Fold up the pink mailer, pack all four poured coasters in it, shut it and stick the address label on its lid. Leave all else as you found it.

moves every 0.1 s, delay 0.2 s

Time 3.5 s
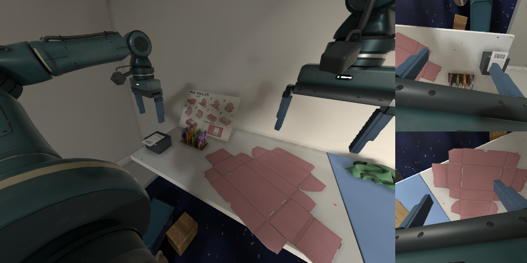C530 R558536306500600501424499566110e588495234 L459550360500600500424500565110e405509307 E540531

B528519513
B519513509
B510506504
hold
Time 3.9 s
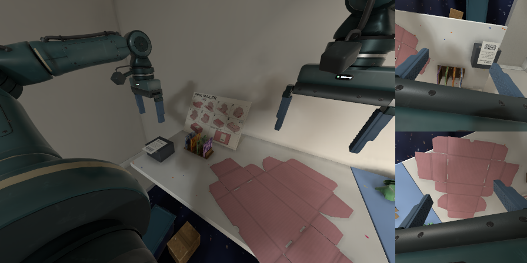C530 R558536306500600501424499566110e588495236 L459550360500600500424500565110e405509308 E540531

hold
hold
hold
hold
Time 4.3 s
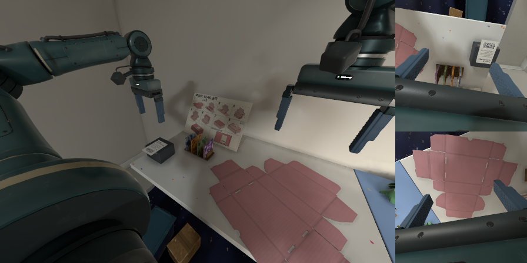C530 R558536306500600501424499566110e588495238 L459549360500600500424500565110e404509310 E540531

hold
hold
E490504
E465515
E433528
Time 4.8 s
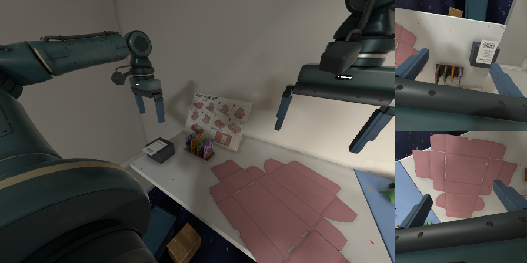C530 R558536306500600501424499566110e588495238 L459549360500600500424500565110e404509310 E540531

E410538
E407539
E426531
hold
